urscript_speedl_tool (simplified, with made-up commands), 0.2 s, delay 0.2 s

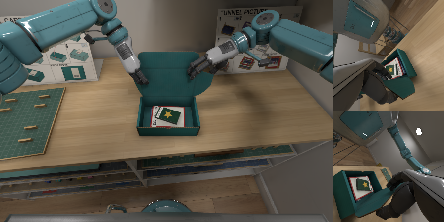R 122 351 410, -41 91 10, -85 -34 -39, 60, tips 15 9 124, 21 84 125, 4 84 126. L -98 366 425, 24 91 35, -44 -22 87, 39, tips 15 -22 124, 21 -73 125, 4 -77 125. Base. Head 0 54. Camera 540, 0 81 58, 100 0 0

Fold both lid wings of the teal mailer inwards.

right: speedl(in_tool([0.000, 0.000, 0.000, 0.00, 0.00, 0.00]), a=5)
right: rq_move(95)
right: set_thumb([0.000, 0.000, 0.000])
right: set_index([0.000, 0.000, 0.000])
right: set_middle([0.000, 0.000, 0.000])
left: speedl(in_tool([0.008, 0.003, -0.022, 0.34, 0.02, -0.55]), a=5)
left: rq_move(114)
left: set_thumb([0.000, 0.000, 0.000])
left: set_index([0.000, 0.000, 0.000])
left: set_middle([0.000, 0.000, 0.000])
set_base([0.000, 0.000, 0.00])
set_head([0.00, 0.00])
